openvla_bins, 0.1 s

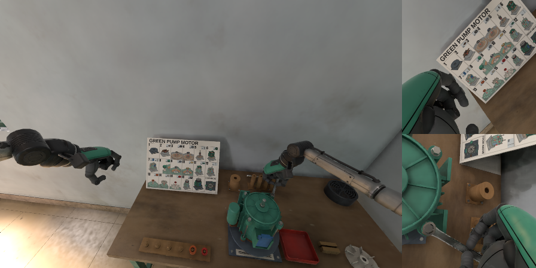R 325 222 643, 37 84 39, -71 -2 70, 0, tips 18 35 106, 19 54 107, 7 45 62, -11 35 94, -22 42 51. L -305 136 490, 0 83 55, -32 53 -79, 15, tips 17 -26 106, 18 -68 108, 6 -44 74, -10 -40 66, -21 -39 59. Base. Camera 755, 0 -83 -55

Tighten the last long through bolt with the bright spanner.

128 129 129 125 128 129 0 128 128 128 128 128 128 128 128 128 128 128 128 128 128 128 128 128 128 128 128 128 39 128 128 128 128 128 128 128 128 128 128 128 128 128 128 128 128 128 128
